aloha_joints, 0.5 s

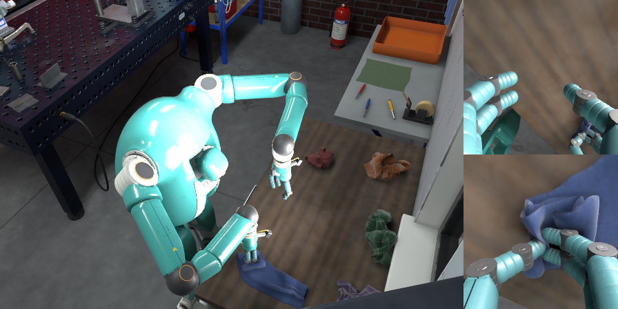R joints 61 49 -72 119 64 -85 135, 336 -129 801, 1 -1 -100, 61 -79 1, 0, tips 0 -3 141, 12 9 145, -12 8 144. L joints 86 52 -77 118 -93 83 44, 366 106 925, 0 0 -100, 76 -65 0, 49, tips 0 34 145, 12 -33 147, -12 -33 147. Torso joints 487. Base. Camera 658 -836 2078, -33 63 -70, 91 42 -4
[1.497, 0.912, -1.345, 2.066, -1.623, 1.452, 0.763, 0.39, 0.000, 0.034, 0.145, 0.012, -0.033, 0.147, -0.012, -0.033, 0.147, 1.065, 0.849, -1.265, 2.078, 1.115, -1.483, 2.348, 0.00, 0.000, -0.003, 0.141, 0.012, 0.009, 0.145, -0.012, 0.008, 0.144, 0.487, 0.000, 0.000, 0.000]

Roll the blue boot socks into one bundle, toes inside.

[1.498, 0.913, -1.344, 2.068, -1.622, 1.453, 0.764, 0.40, 0.000, 0.034, 0.145, 0.012, -0.032, 0.147, -0.012, -0.033, 0.147, 1.075, 0.863, -1.255, 2.095, 1.132, -1.492, 2.341, 0.00, 0.000, 0.011, 0.133, 0.012, -0.006, 0.139, -0.012, -0.003, 0.139, 0.486, 0.000, 0.000, 0.000]
